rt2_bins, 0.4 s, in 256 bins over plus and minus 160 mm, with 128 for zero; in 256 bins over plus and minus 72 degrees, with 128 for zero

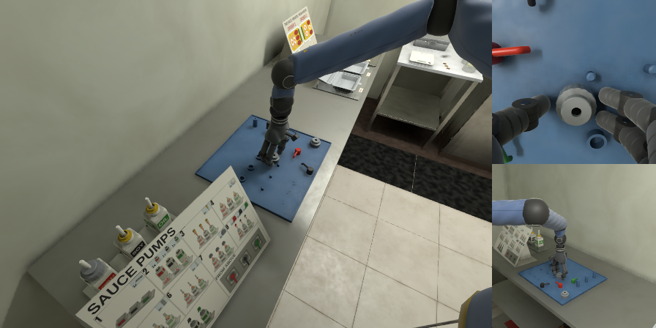R 731 -484 32, 0 0 -100, 17 99 0, 56, tips 0 -40 176, 15 38 178, -15 38 178. Base. Camera 479 161 729, 35 -58 -74, -85 -52 1

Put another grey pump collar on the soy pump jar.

0 128 128 128 128 128 128 179 128 132 128 128 124 128 128 125 128 128 128 128
